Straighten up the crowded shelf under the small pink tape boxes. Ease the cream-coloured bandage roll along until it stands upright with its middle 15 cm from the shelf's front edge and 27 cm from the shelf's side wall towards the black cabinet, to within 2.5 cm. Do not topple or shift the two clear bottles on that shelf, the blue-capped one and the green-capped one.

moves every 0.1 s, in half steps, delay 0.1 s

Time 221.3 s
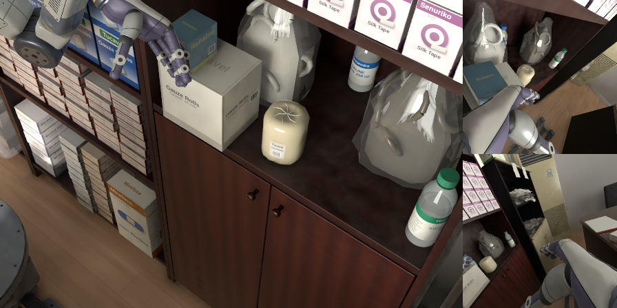C551 R402666355564550559573486433096t515488623i521606624m504606625r487607622l472604602e278660312 L472666423508551414411464470096t515512623i521394624m504394625r487393622l472396602e408701485

hold
B502500495
B507500482
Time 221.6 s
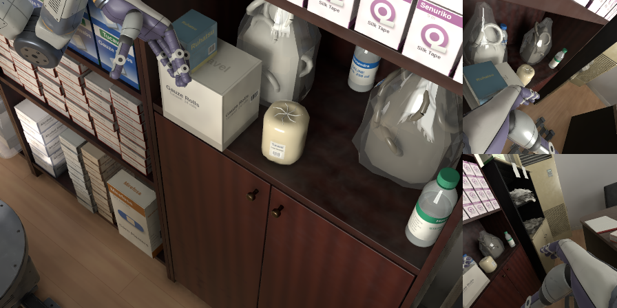C551 R402666355564550558573486433096t515488623i521606624m504606625r487607622l472604602e278660312 L472666422508551414411464470096t515512623i521394624m504394625r487393622l472396602e408701485

B513500465
B519500449
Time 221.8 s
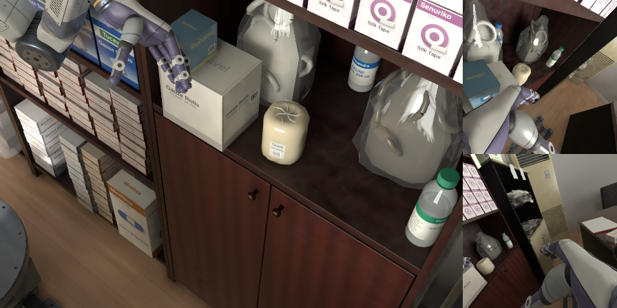C551 R400665352566550556570486430096t515488623i521606624m504606625r487607622l472604602e276660312 L473665416505551414410464473096t515512623i521394624m504394625r487393622l472396602e410701482

B524500438
B526501434
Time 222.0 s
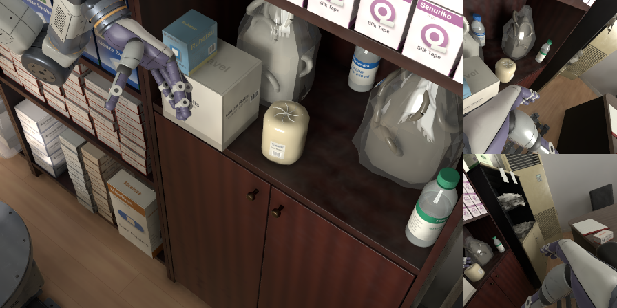C551 R395666341570550550564486425096t515488623i521606624m504606625r487607622l472604602e269660312 L473666400498551414409464481096t515512623i521394624m504394625r487393622l472396602e415701473

B525503435
B521504442
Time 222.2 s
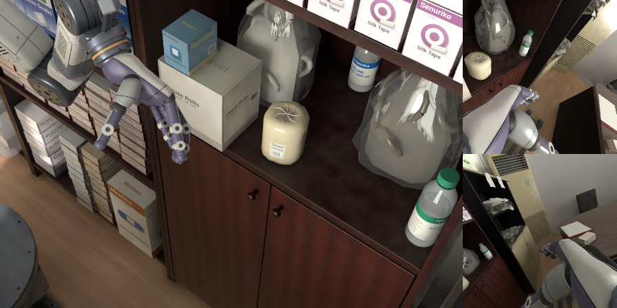C551 R389666329575550543556486418096t515488623i521606624m504606625r487607622l472604602e261660313 L472666379489551415407464490096t515512623i521394624m504394625r487393622l472396602e422701458

B517503454
B511503469
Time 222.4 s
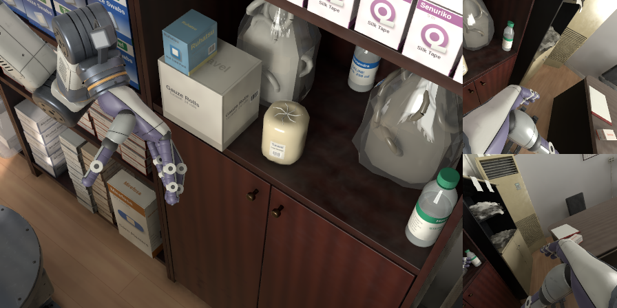C551 R383666321578550537549486414096t515488623i521606624m504606625r487607622l472604602e253660316 L471666364482551416407464498096t515512623i521394624m504394625r487393622l472396602e427701446

B505502486
hold
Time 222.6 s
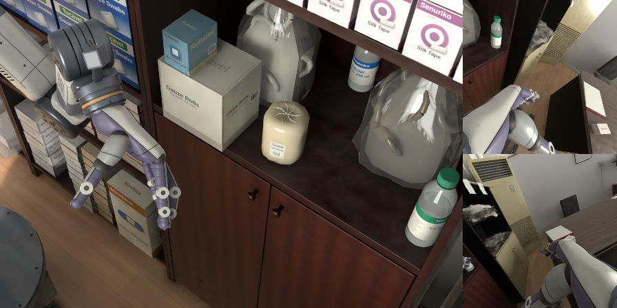C551 R380666317580550534546486412096t515488623i521606624m504606625r487607622l472604602e249660318 L469666357479551417407464502096t515512623i521394624m504394625r487393622l472396602e430701438

hold
hold
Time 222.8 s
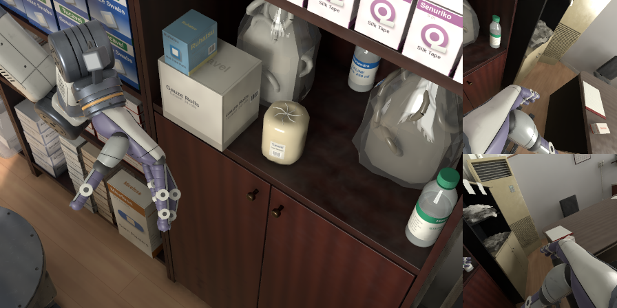C551 R380666318580550534546486412096t515488623i521606624m504606625r487607622l472604602e249660318 L469666357479551417407464502096t515512623i521394624m504394625r487393622l472396602e430701438

hold
hold
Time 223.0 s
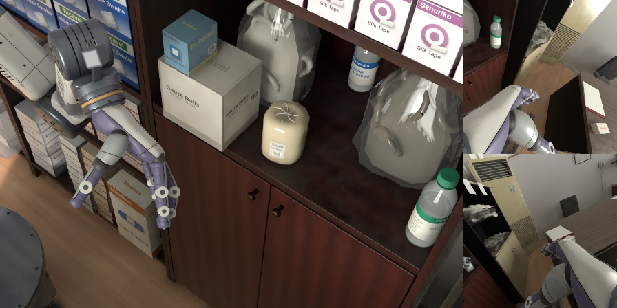C551 R380666318580550534546486412096t515488623i521606624m504606625r487607622l472604602e249660318 L469665358479551417407464502096t515512623i521394624m504394625r487393622l472396602e430701438

hold
hold
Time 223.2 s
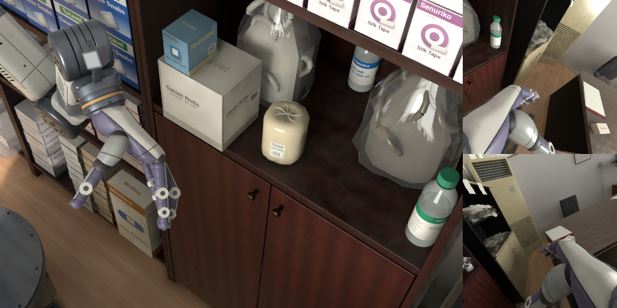C551 R380666318580550534546486412096t515488623i521606624m504606625r487607622l472604602e249660318 L469666357479551417407464502096t515512623i521394624m504394625r487393622l472396602e430701438

hold
Lt514491502i501494498m500497500
Lt545465498i502482491m500486497r499494498l499499499
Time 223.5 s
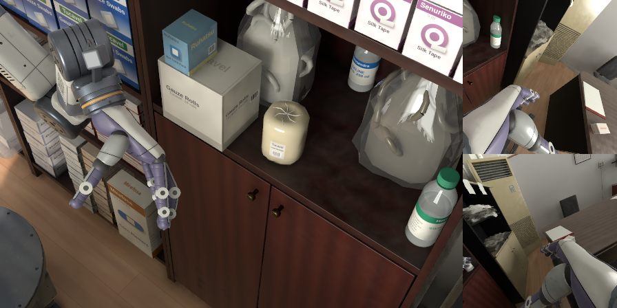C551 R380666318580550534546486412096t515488623i521606624m504606625r487607622l472604602e249660318 L469666357479551417407464502096t515512623i521394624m504394625r487393622l472396602e430701438

Lt560434481i504473484m500477494r498484493l497496498
Lt543413461i505469477m500465485r496469482l493489492
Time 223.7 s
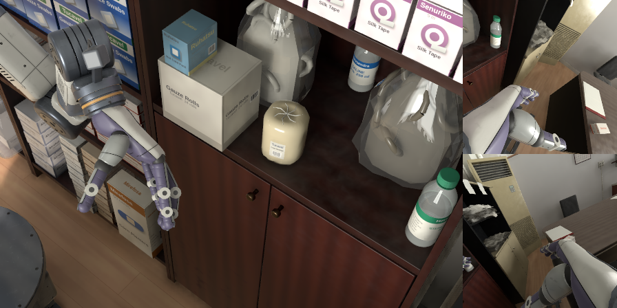C551 R380666318580550534546486412096t515488623i521606624m504606625r487607622l472604602e249660318 L469666357479551417407464502094t544494625i522385620m504386624r487390621l472396602e430701438

Lt503416453i503480483m500470483r496475485l489481483
Lt480444467i502490490r497479484l492487487
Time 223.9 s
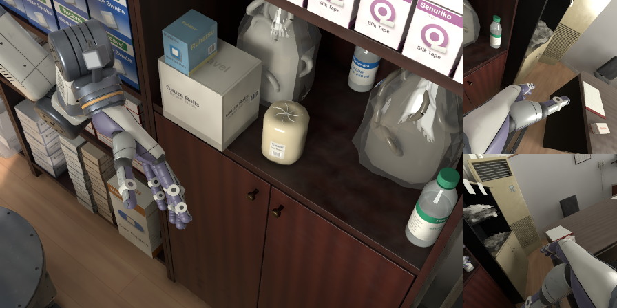C551 R380666318580550534546486412096t515488623i521606624m504606625r487607622l472604602e249660318 L469666357479551417407464502059t580438599i526365606m504363616r485370611l467390598e430701438

Li501496495m501489490r498490490l495493492
Ll498497496
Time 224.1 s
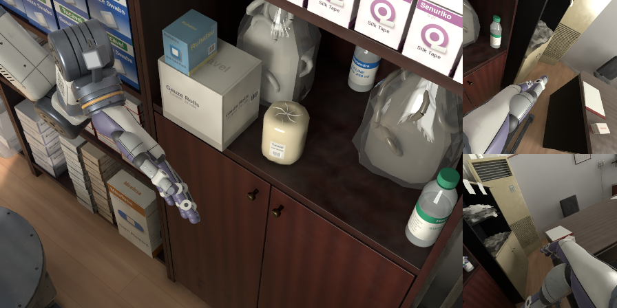C551 R380666318580550534546486412096t515488623i521606624m504606625r487607622l472604602e249660318 L469666357479551417407464502030t564402577i526362603m504352607r483359602l462381590e430701438

Lt494497499r500498497
L504504499502498499500i500496496
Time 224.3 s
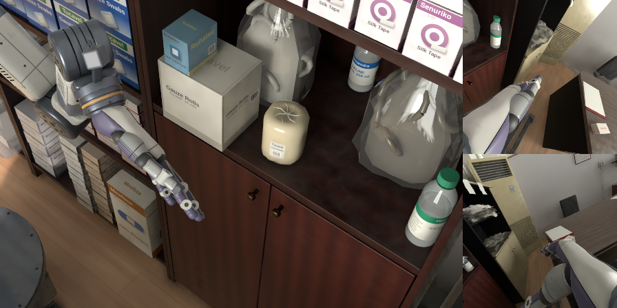C551 R380666318580550534546486412096t515488623i521606624m504606625r487607622l472604602e249660318 L469666357479551417407464502028t558398575i526361603m505347603r482356598l461381590e430701438

L509510498505494496500t498499500
L519522497508486494500l499496495
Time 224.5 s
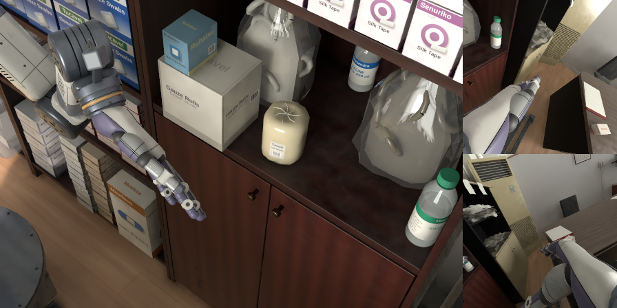C551 R380666318580550534546486412096t515488623i521606624m504606625r487607622l472604602e249660318 L470666357480552417406465501028t555396575i526360601m505347602r482355597l461381590e430701438

L527530498511480491500t500500499i500497496
L534542500515474490500l499497496
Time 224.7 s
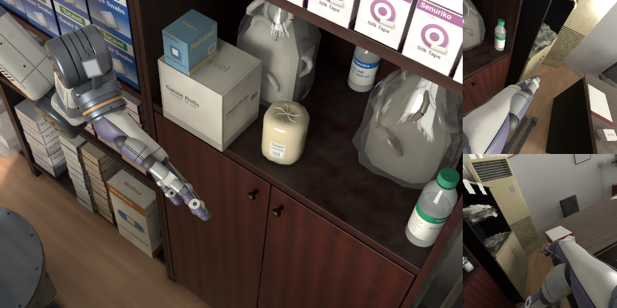C551 R380666318580550534546486412096t515488623i521606624m504606625r487607622l472604602e249660318 L472669357486555418406467495029t555396575i526358599m505347602r482355597l461380589e430701438

L539550503519472489500
L539556509522470489500t501500500i501497496
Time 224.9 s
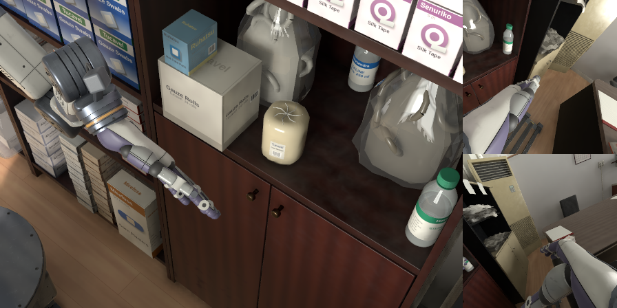C551 R380666318580550534546486412096t515488623i521606624m504606625r487607622l472604602e249660318 L476673357495560420405471485029t555396574i526358600m505347602r482355597l461379588e429702439

L537556513524470488500
L535560517525468489500
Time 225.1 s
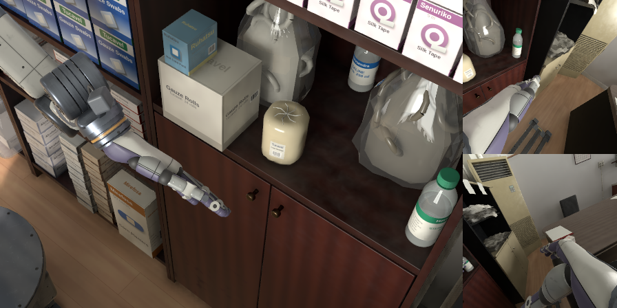C551 R380666318580550534546486412096t515488623i521606624m504606625r487607622l472604602e249660318 L480679358505566425407476473029t556396574i527358599m505347602r482355597l461380589e429702440

L531560521526468491500i500497496
L528562526527470495500i500498497e502500506
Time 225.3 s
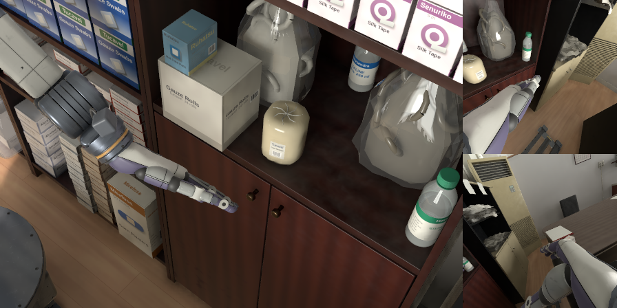C551 R380666318580550534546486412096t515488623i521606624m504606625r487607622l472604602e249660318 L484685360515571432409483461029t556396575i527358599m505347602r482355597l461380589e429702440

L525564529527472495500
L523566533529472497500
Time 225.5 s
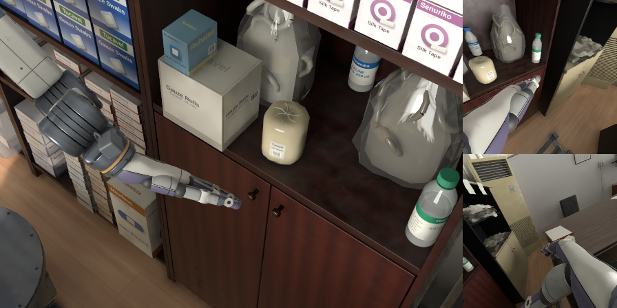C551 R380666318580550534546486412096t515488623i521606624m504606625r487607622l472604602e249660318 L487691363523577440414488451029t556396575i527358599m505347602r482355597l461380589e429702441

L520566536530472498500i500497496
L517562538530472501500
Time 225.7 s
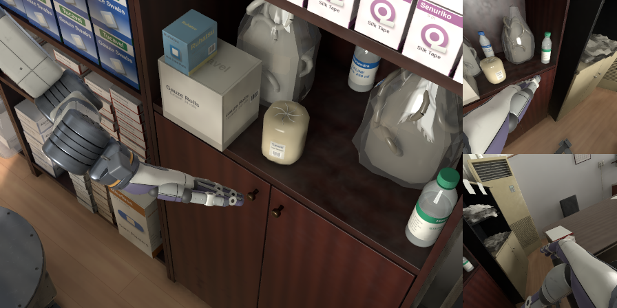C551 R380666318580550534546486412096t515488623i521606624m504606625r487607622l472604602e249660318 L489698367529582451419494442029t556396575i527358600m505347602r482355597l461380589e429703441

L515564542531472500500
L513564544531474503500
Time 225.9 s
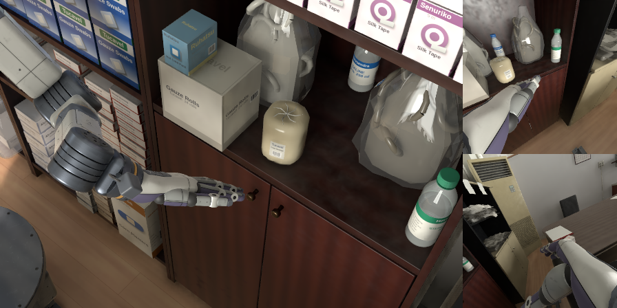C551 R380666318580550534546486412096t515488623i521606624m504606625r487607622l472604602e249660318 L491704372533586462425500434029t556396575i526358599m505347602r482355597l461380589e428703441

L510564546532476504500i500498498e503498500
L509560548532476504500i501497496e506496500
